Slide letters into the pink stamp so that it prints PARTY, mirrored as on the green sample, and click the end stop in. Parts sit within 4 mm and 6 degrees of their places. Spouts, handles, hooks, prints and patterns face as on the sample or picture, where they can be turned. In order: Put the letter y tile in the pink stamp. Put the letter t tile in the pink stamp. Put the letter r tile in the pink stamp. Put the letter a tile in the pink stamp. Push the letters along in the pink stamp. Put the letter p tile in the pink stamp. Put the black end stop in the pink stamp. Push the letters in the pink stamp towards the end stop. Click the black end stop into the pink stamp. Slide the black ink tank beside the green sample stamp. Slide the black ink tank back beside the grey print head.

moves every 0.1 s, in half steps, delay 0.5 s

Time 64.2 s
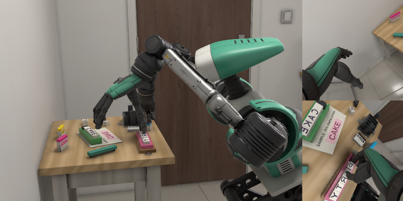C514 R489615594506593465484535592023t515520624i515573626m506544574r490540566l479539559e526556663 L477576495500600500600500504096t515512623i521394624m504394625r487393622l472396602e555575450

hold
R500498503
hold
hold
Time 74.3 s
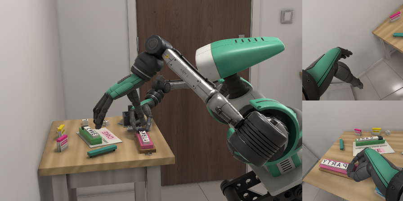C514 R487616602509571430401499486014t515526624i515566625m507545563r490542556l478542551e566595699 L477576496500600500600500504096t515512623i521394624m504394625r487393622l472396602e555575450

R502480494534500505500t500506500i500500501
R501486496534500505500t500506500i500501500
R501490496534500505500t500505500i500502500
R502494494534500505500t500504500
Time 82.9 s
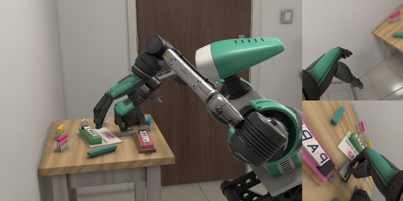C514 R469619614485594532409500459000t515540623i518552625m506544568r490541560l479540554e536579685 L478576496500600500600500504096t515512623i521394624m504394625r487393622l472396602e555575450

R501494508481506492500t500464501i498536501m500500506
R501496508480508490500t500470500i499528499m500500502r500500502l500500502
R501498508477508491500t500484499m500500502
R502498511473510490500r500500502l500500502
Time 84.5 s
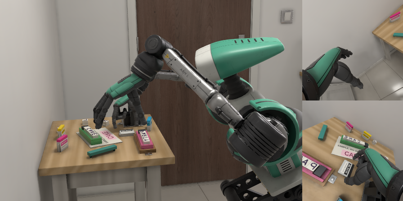C514 R471616619507594467402501479047t515504624i515589626m506543574r490540566l478539559e552589695 L477576496500600500600500504096t515512623i521394624m504394625r487393622l472396602e555575450

hold
R500500500498500499500
hold
hold
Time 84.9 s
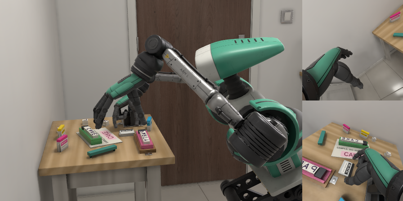C514 R471617620508590457401500483047t515504624i515589626m506543574r490540566l478539559e557591697 L477576496500600500600500504096t515512623i521394624m504394625r487393622l472396602e555575450

R500510500
R502520501
R502524501
R500520500t500503500i500499500
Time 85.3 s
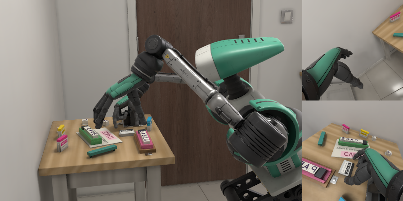C514 R471617620508589456401501483047t515504624i515589626m506543574r490540566l478539559e557591697 L477576496500600500600500504096t515512623i521394624m504394625r487393622l472396602e555575450

R500514500t500505500i500497500
R500506500t500505500i500496500
R500502500t500505500i500496500
Rt500504500i500496500
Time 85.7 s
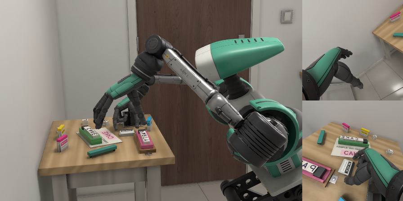C514 R471620621508589456401501483047t515504624i515589626m506543574r490540566l478539559e558592697 L477576496500600500600500504096t515512623i521394624m504394625r487393622l472396602e555575450

Rt500504500i500496500
Rt500503500i500496500
Rt500503500i500496500
Rt500501500i500499500
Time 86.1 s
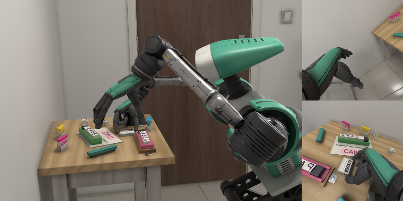C514 R471623621508589456401501483040t515510624i515585626m506543574r490540566l478539559e558592697 L477576496500600500600500504096t515512623i521394624m504394625r487393622l472396602e555575450

R500498500502498501500t500506500i500494500m500500499r500500499l501500499
R502494501506500502500t501511499i501489499m500500497r500500497l501501497
R503486500510500503500t501513499i501488499
R502480497522500504500t501514498i501486498m500500497r500500497l501501497
R502478497533500506500t501514498m500500497r500500497
R504480495537498507500m500500497l500500498e468476489
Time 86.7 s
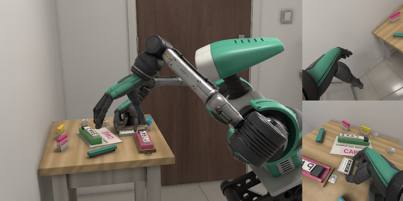C514 R471623621508589456401501483034t515513624i515581626m506543574r490540566l478539559e558592697 L477576496500600500600500504096t515512623i521394624m504394625r487393622l472396602e555575450

R505480496537498507500m500500497r500500497l500500498e467472488
R505484496537500507500e466472485
R504488498539500508500m500500497r500501497l500501498e467476481
R504488495539498508500e465472480
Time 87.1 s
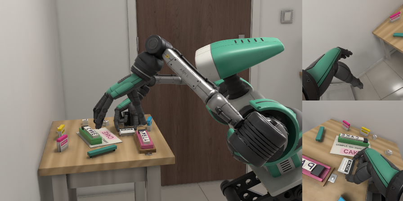C514 R471620621506594467401501483033t515514624i515580626m506543570r490540562l479540556e554590696 L477576496500600500600500504096t515512623i521394624m504394625r487393622l472396602e555575450

R504490495537500507500m500500497r500501498l500501498
R504490495537500507500
R505492496537498507500
R505494496537498507500m500501499r500501499
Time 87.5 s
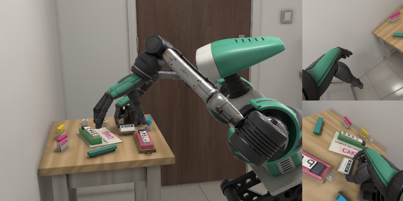C514 R472616621501600495402500483033t515514624i515580626m506544567r490540559l479540553e547584693 L478576496500600500600500504096t515512623i521394624m504394625r487393622l472396602e555574450

R505496496537500507500
R504496495537500507500
R502498497537500507500r499502499e467472464
R504500498539498508500
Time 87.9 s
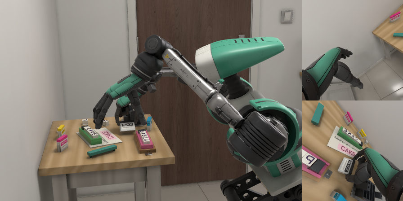C514 R472614621496597523402500482033t515514624i515580626m506544564r490541557l478541551e539579688 L477576496500600500600500504096t515512623i521394624m504394625r487393622l472396602e555575450

R504502498539498508500
R504502498537500507500
R504504498537500507500
R504506498536500508500e474480461
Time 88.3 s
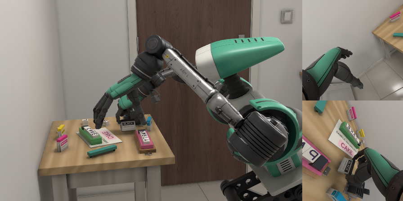C514 R473613621491587548402500481033t515514624i515580626m506545563r490542556l478541551e532574681 L477576496500600500600500504096t515512623i521394624m504394625r487393622l472396602e555575450

R504506498534500507500
R503504500528498505500
R503504500519498504500
R503502500510500503500
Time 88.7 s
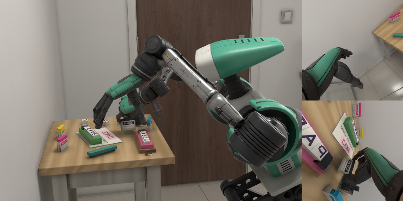C514 R473613622486569571402500481033t515514624i515580626m506545563r489543556l478541551e525570673 L477576496500600500600500504096t515512623i521394624m504394625r487393622l472396602e555575450

hold
hold
R500500500
R499502502
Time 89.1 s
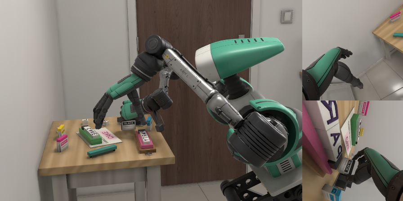C514 R474614622483550585402500480033t515514624i515580626m506545563r489543556l478541551e521567666 L477576495500600500600500504096t515512623i521394624m504394625r487393622l472396602e555575450

R500506500
R500508500
R500506500
R502506501
R502506501
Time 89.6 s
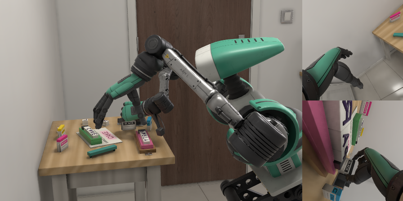C514 R474614622483548586402500480033t515514624i515580626m506545563r489543556l478541551e520567666 L477576496500600500600500504096t515512623i521394624m504394625r487393622l472396602e555575450

hold
hold
hold
R501500498t500514498
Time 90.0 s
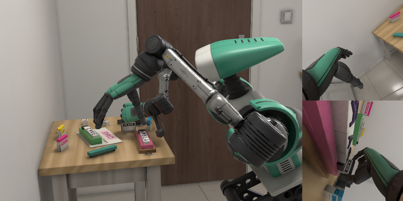C514 R474615622483548586402500480033t515514624i515580626m506545563r489543556l478541551e520568665 L477576496500600500600500504096t515512623i521394624m504394625r487393622l472396602e555575450

R500502500e502490497
R500504500e504484495
hold
R500498500
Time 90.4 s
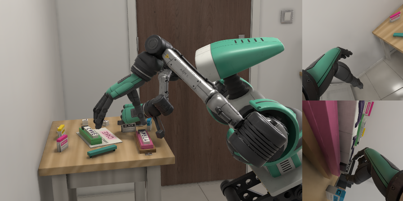C514 R474616622483548586402500480033t515514624i515580626m506545563r489543556l478541551e520568665 L477576496500600500600500504096t515512623i521394624m504394625r487393622l472396602e555575450

hold
hold
hold
hold
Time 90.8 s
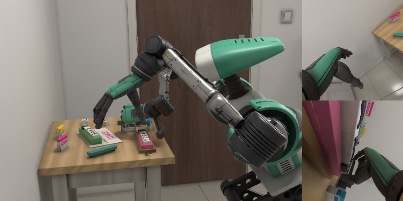C514 R474617622482548586402500480033t514514624i514580625m506545563r489543556l478541551e520566665 L478575495500600500600500504096t515512623i521394624m504394625r487393622l472396602e555575450

hold
Rt500509499i501491499
Rt500502500i500498500
Rt500499500i500501500
Rt500499500i500501500
Rt500498500i500502500
Rt500498500i500502500
Rt500493500i500506500m500499503r500499502l500500502
Rt501490500i500510500m500500506r501496503l500499504
Rm500498507r500499505l500499503
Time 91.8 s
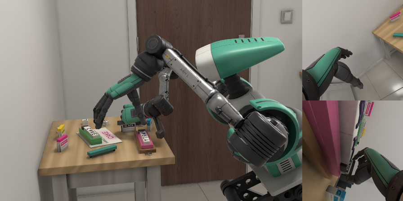C514 R474616622483548586402500480036t514512624i515582625m506545563r489543556l478541551e520566665 L477576496500600500600500504096t515512623i521394624m504394625r487393622l472396602e555575450

Rm500500506r500499503l501498505
Rm500500505r500501505l501500503
Rl500500503
Rm500500502l500500502
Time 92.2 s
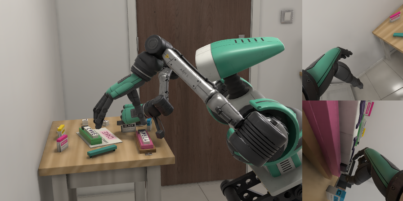C514 R474616622483548586402500480048t514504624i514590626m506544567r490541558l478541554e520566665 L477576496500600500600500504096t515512623i521394624m504394625r487393622l472396602e555575450

Rm500500501r500500502l501499502
hold
hold
Rr500499501
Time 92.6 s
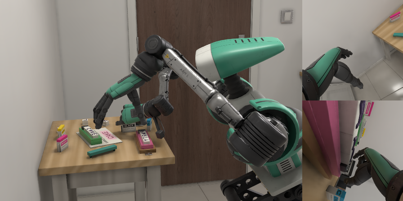C514 R474616622483548586402500480052t515501624i514593625m506543573r490541563l478540557e520566665 L477576496500600500600500504096t515512623i521394624m504394625r487393622l472396602e555575450

R502496501
R502488501
R500478500
R500464500496500499500
R500446503481500496500
R503434507467500494500
R503432512463500493500
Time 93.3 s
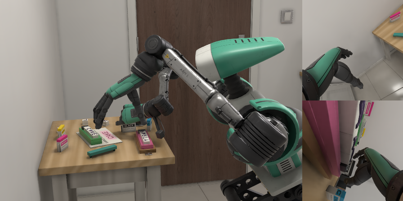C514 R474616622483548586402500480052t515501624i514593625m506543574r490540566l479539559e521566665 L477576496500600500600500504096t515512623i521394624m504394625r487393622l472396602e555575450

R504434515461500492500
R506438519461500492500
R507438525461500492500
R507440527461500492500
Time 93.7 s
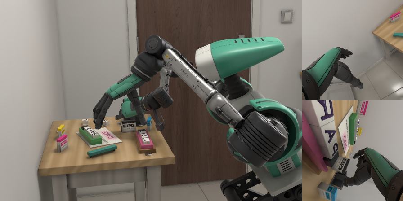C514 R474607622484556581402500480052t515501624i514593625m506543574r490540566l479539559e526565671 L477576495500600500600500504096t515512623i521394624m504394625r487393622l472396602e555575450

R509442531461500492500
R510442534463500490500
R510444537464500492500
R512450538466500493500
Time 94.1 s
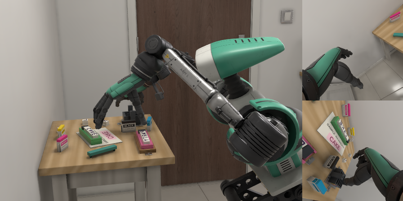C514 R475592626488580558402500480052t515501624i514593625m506543574r490540566l479539559e535567680 L477576495500600500600500504096t515512623i521394624m504394625r487393622l472396602e555575450

R511460535472502495500
R507472527481502496500
R503482517488500496500
R503490507494500498500
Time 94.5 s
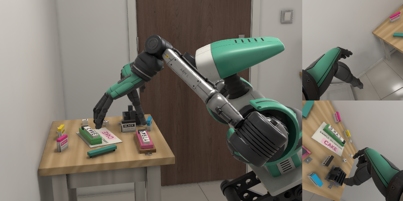C514 R477582631493593536402500480052t515501624i514593625m506543574r490540566l479539559e543571687 L477576496500600500600500504096t515512623i521394624m504394625r487393622l472396602e555575450

hold
hold
hold
hold
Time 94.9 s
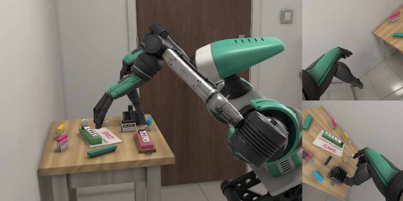C514 R479574638496598518402500480052t515501624i514593625m506543574r490540566l479539559e547573690 L477576496500600500600500504096t515512623i521394624m504394625r487393622l472396602e555575450

hold
R500500500
hold
hold
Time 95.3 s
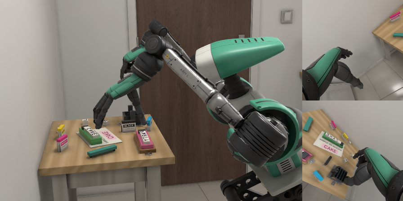C514 R480574638497599517402500481052t515501624i514593625m506543574r490540566l479539559e547573690 L477576496500600500600500504096t515512623i521394624m504394625r487393622l472396602e555575450

hold
hold
hold
hold
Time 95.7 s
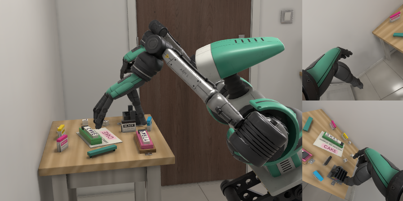C514 R480574638497599517402500481052t515501624i514593625m506543574r490540566l479539559e547573690 L477576496500600500600500504096t515512623i521394624m504394625r487393622l472396602e555575450

hold
hold
hold
hold
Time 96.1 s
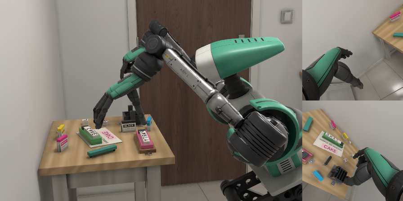C514 R480574638497599517402500481052t515501624i514593625m506543574r490540566l479539559e547573690 L477576496500600500600500504096t515512623i521394624m504394625r487393622l472396602e555575450

done
